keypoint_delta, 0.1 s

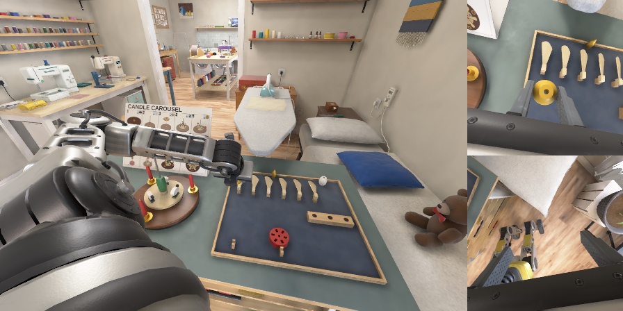R 405 84 -166, 0 100 0, 64 0 -77, 110. L 9 400 459, 12 82 56, 98 0 -20, 37. Base. Head 50 34. Camera 539, 0 56 83, 100 0 0

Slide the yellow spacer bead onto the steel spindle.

R500500500 L464476504469500513487500494
